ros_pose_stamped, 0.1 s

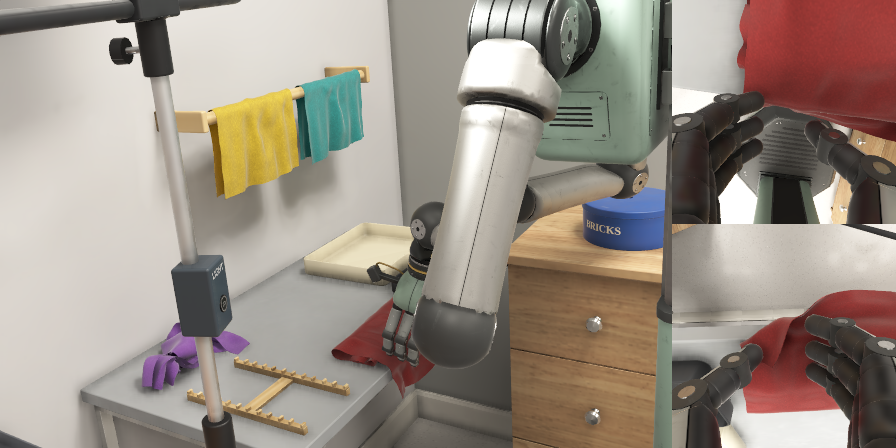R 347 -63 793, 26 2 -96, -6 100 0, 35, tips 0 -27 145, 23 26 147, 0 25 147, -23 25 147. L 337 93 790, 26 1 -97, 9 -100 1, 34, tips 0 27 145, 23 -25 146, 0 -25 147, -23 -25 147. Base. Camera -245 1092 1393, 55 -78 -31, -83 -55 -9
right_pose: {position: {x: 0.3472, y: -0.0633, z: 0.7935}, orientation: {x: -0.031, y: 0.991, z: 0.004, w: 0.133}}
right_gripper: {position: 0.0346}
right_thumb: {thumb_x: 0.0000, thumb_y: -0.0270, thumb_z: 0.1450}
right_index: {index_x: 0.0230, index_y: 0.0256, index_z: 0.1466}
right_middle: {middle_x: 0.0000, middle_y: 0.0253, middle_z: 0.1466}
right_ring: {ring_x: -0.0230, ring_y: 0.0254, ring_z: 0.1468}
left_pose: {position: {x: 0.3369, y: 0.0935, z: 0.7897}, orientation: {x: 0.990, y: 0.044, z: 0.132, w: 0.001}}
left_gripper: {position: 0.0338}
left_thumb: {thumb_x: 0.0000, thumb_y: 0.0267, thumb_z: 0.1448}
left_index: {index_x: 0.0230, index_y: -0.0246, index_z: 0.1463}
left_middle: {middle_x: 0.0000, middle_y: -0.0248, middle_z: 0.1465}
left_ring: {ring_x: -0.0230, ring_y: -0.0251, ring_z: 0.1468}
base: {forward: 0.0000, left: 0.0000, turn_left: 0.000}

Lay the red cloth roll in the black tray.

right_pose: {position: {x: 0.3427, y: -0.0633, z: 0.8079}, orientation: {x: -0.031, y: 0.991, z: 0.004, w: 0.133}}
right_gripper: {position: 0.0483}
right_thumb: {thumb_x: 0.0000, thumb_y: -0.0350, thumb_z: 0.1450}
right_index: {index_x: 0.0230, index_y: 0.0336, index_z: 0.1466}
right_middle: {middle_x: 0.0000, middle_y: 0.0333, middle_z: 0.1466}
right_ring: {ring_x: -0.0230, ring_y: 0.0334, ring_z: 0.1468}
left_pose: {position: {x: 0.3327, y: 0.0944, z: 0.8050}, orientation: {x: 0.990, y: 0.045, z: 0.132, w: 0.001}}
left_gripper: {position: 0.0340}
left_thumb: {thumb_x: 0.0000, thumb_y: 0.0269, thumb_z: 0.1447}
left_index: {index_x: 0.0230, index_y: -0.0252, index_z: 0.1462}
left_middle: {middle_x: 0.0000, middle_y: -0.0247, middle_z: 0.1466}
left_ring: {ring_x: -0.0230, ring_y: -0.0249, ring_z: 0.1465}
base: {forward: -0.0001, left: 0.0000, turn_left: 0.000}
